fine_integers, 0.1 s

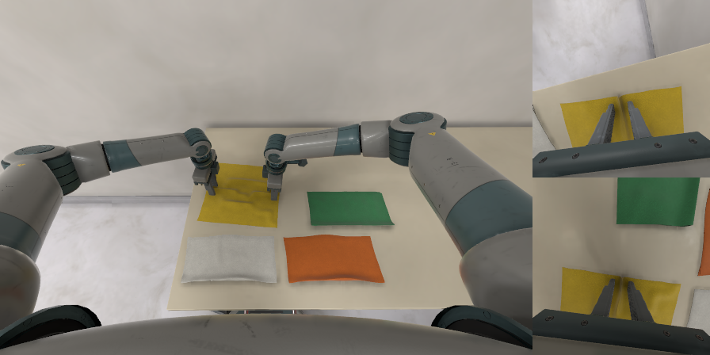R 571 -32 814, 0 0 -100, -99 11 0, 30. L 594 212 813, 0 0 -100, 99 -11 0, 30. Base. Head 0 55. Camera 127 1 1560, 57 0 -82, 0 -100 0
57054,-3177,81361,-20957,23368,1,2953,59404,21234,81350,-23358,-20962,-59,3042,0,0,0,6,9594

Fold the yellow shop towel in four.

57005,-3220,81065,-20963,23375,3,2443,59308,21287,81035,-23365,-20962,-32,3008,2,4,-1,3,9592
